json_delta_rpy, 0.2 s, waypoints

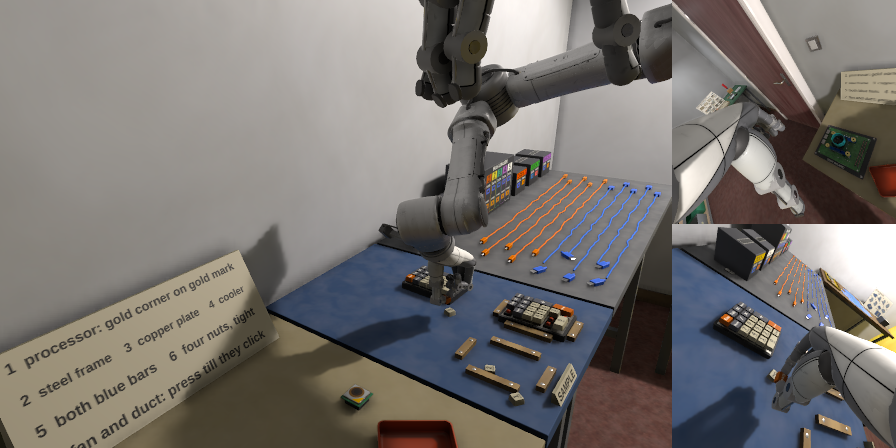R 419 -439 45, 1 -1 -100, -92 -40 -1, 3, tips 17 37 123, 18 65 124, 7 47 73, -10 44 65. L 673 47 521, 0 0 -100, -100 0 0, 104, tips 9 10 133, 25 -112 135, 6 -113 135, -11 -113 131. Base. Camera 874 288 542, -28 -89 -36, -95 32 -4

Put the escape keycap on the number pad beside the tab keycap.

{"right": {"position": {"x": -40.6, "y": 17.5, "z": 5.9}, "rotation": {"roll": 0.3, "pitch": 0.5, "yaw": -10.5}, "grip": 0.00, "thumb": {"thumb_x": -0.2, "thumb_y": 4.4, "thumb_z": -1.4}, "index": {"index_x": 0.3, "index_y": -3.9, "index_z": -1.5}, "middle": {"middle_x": -0.1, "middle_y": 0.0, "middle_z": 0.4}, "ring": {"ring_x": 0.0, "ring_y": 0.2, "ring_z": -0.2}}, "left": {"position": {"x": -0.2, "y": -0.1, "z": 0.2}, "rotation": {"roll": 0.0, "pitch": -0.1, "yaw": 0.0}}, "base": {"forward": 0.0, "left": -0.1, "turn_left": 0.0}}
